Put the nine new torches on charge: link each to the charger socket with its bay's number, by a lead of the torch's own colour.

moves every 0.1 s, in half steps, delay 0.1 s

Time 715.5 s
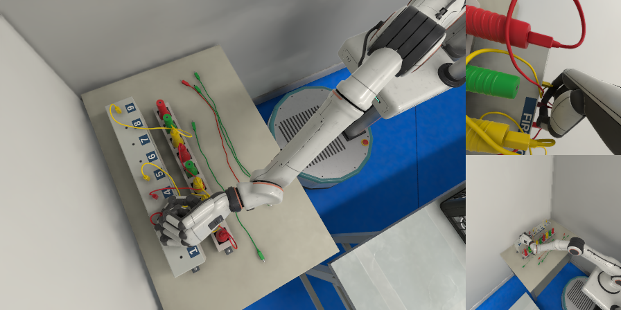C572 R464683266410534527465480409000t523553654i526579657m509564588r485562579l468560572e587597338

R501526509503502497500
R501526509504500495500
R500528506511500493500
R498532506518500491500
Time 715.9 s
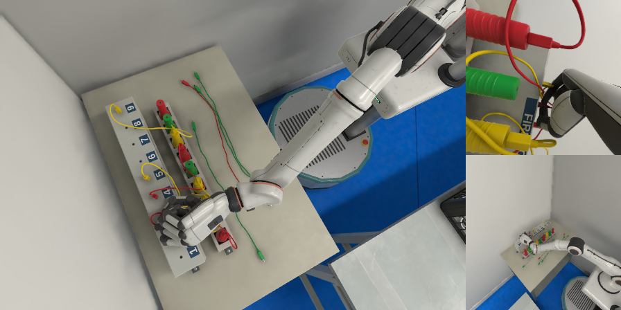C572 R464684266411536527464479409000t523553654i526579657m509564588r485562579l468560572e587597338

R499534508
R501534511504500499500
hold
R501534511
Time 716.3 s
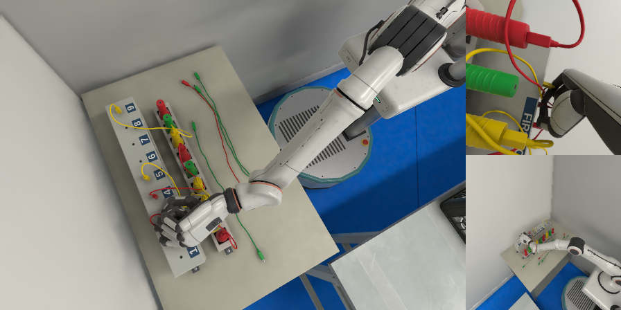C572 R464684266412538528464484408000t522553653i526579657m509564588r485562579l468560572e587597338

R501534511504500499500
hold
hold
R501538511502500501500
R502540513500500500500
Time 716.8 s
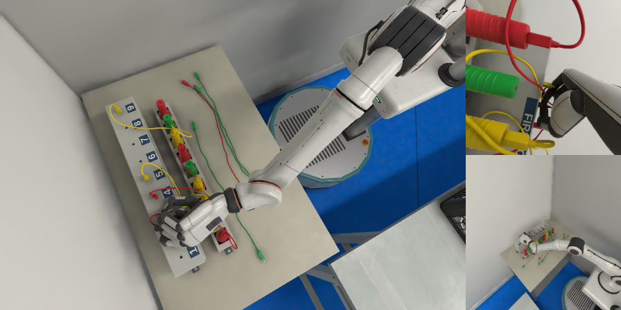C572 R464685266412537528464483408000t522554653i526579657m509564588r485562579l468560572e587597338

R500544513507500498500
R499546510515500494500
R499548510510500495500
R500546513503500499500
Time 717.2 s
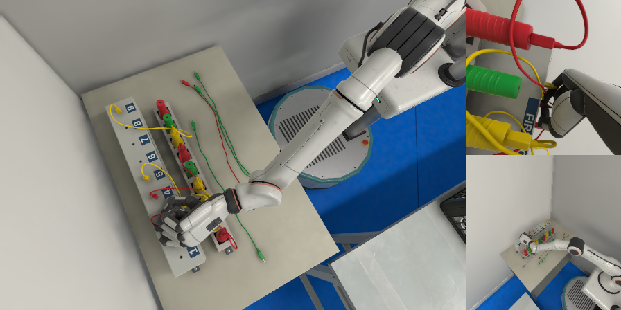C572 R464686266412538529464485408000t519554652i526579657m509564588r485562579l468560572e587597338

R500546513
hold
hold
R499514508503500499500t509518492i505479488m500500502r500499501l501499501
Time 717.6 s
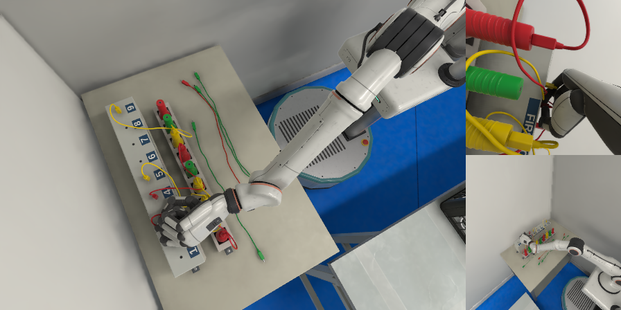C572 R464686266412538528464484408000t518554652i526580657m509564588r485562579l468560572e587598338

R501490504500500500500t507508497i502490494m500499507r500500504l501498505
R501486503501500503500t506496501i500503498m500496510r501495508l501497509
R502484501t504492502i499508500m500498513r500498507l501497510
R510482497t504491502i499509500
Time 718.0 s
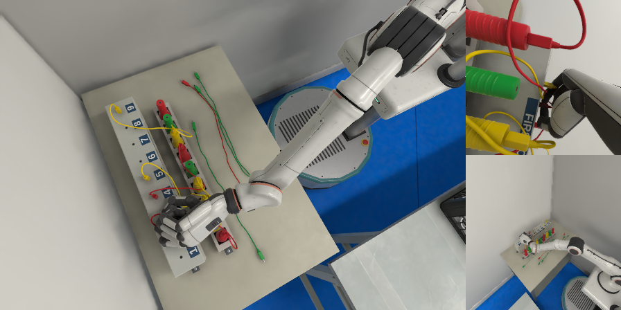C572 R464685266412538529463484409000t521553653i526580656m509562595r486560584l469557577e588596338

R518482496i499507501m500502505r500500503
R525480494t501498500i500501500m500501503r500500503l501500502
R528476493t500501500r500500503
R525476494495498496500r500500503
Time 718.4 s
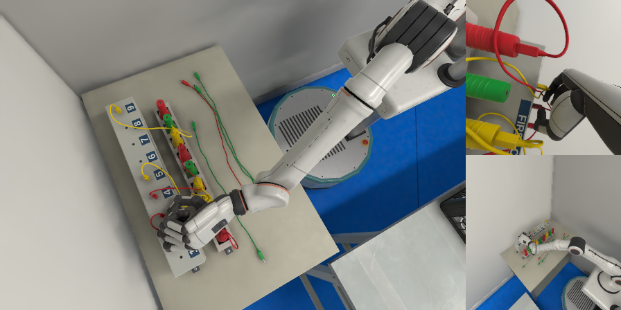C572 R467681264412537529464484408010t525544654i525589657m509562604r486558590l469555584e590593338

R523476500490498492500t499501500
R522468522486498487500r500499502
R521458550481498481500
R517450580480500478500
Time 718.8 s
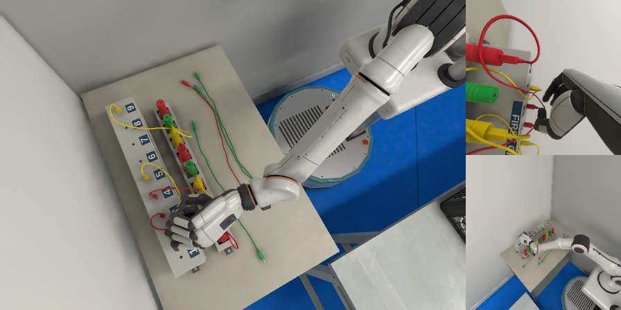C572 R473677264413543525464480409008t524546654i525588657m509562606r486558593l470555585e593585340

R514452602482502479500
R508458611484504480500
R505464614486506480500
R507472615487508483500
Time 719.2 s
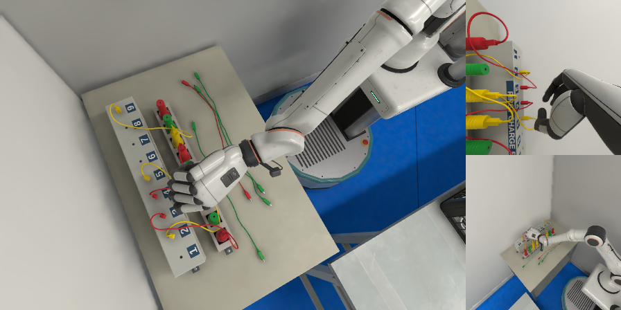C572 R477667283421559517461473412008t524546654i525588657m509562606r486557593l470555585e597566355

R506478616489508483500
R506488618491510484500
R505496620491510482500
R506506618491510482500
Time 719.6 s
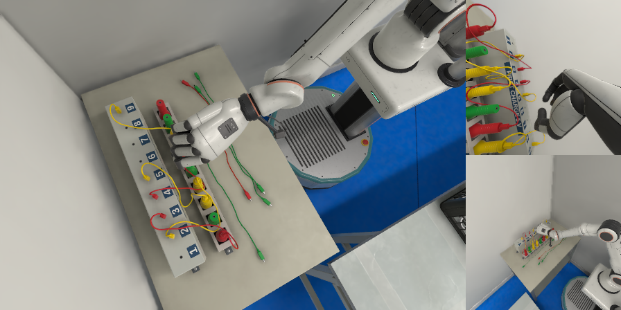C572 R478663307429569515453470417008t524546654i525588657m509562606r486557593l470555585e601555370

R506512618491512484500
R506518616491512484500
R506522616491512482500
R504526611493512483500
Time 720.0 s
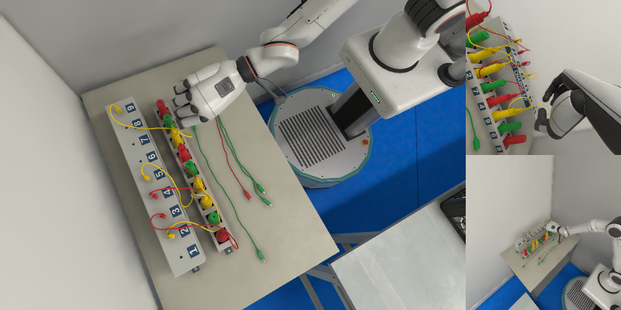C572 R480667335441579514442470424008t524546654i525588657m509562606r486557593l470555585e604551381

R504532611495514484500
R502536611493514483500
R502540606493514483500
R501544602495512484500
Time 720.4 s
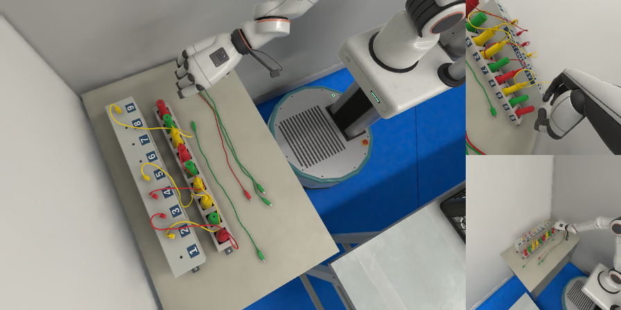C572 R482675359453587514432474431008t524546654i525588657m509562606r486557593l470555585e602550389

R500548604496512482500
R498552603494514481500
R497554596494514481500
R497560594494514481500
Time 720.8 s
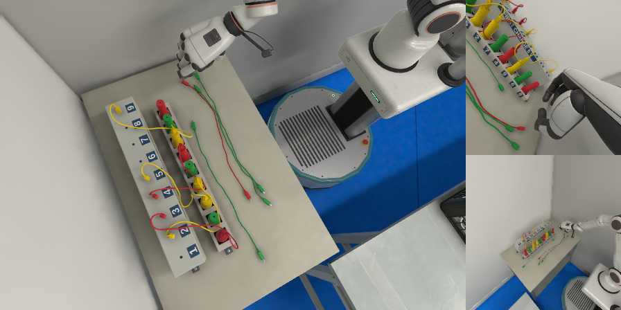C572 R482686381467593514423481439008t524546654i525588657m509562606r486557593l470555585e596553396

R497560588494514481500
R499562578495516479500
R497562563494514481500
R497554539495512484500
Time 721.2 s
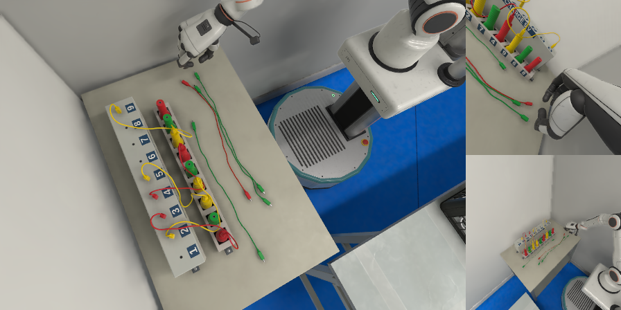C572 R482699397481598512415490448008t524546654i525588657m509562606r486557593l470555585e587561404

R499544523496510486500
R500528506497508490500
R501518498
R499506496501502498500
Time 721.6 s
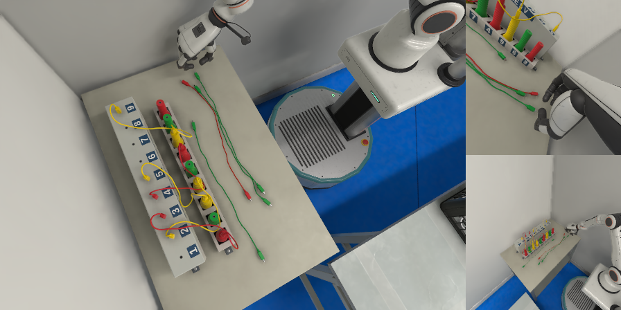C572 R482710403493599508411498455008t524546654i525588657m509562606r486557593l470555585e580568408

R501500498
hold
hold
hold
hold
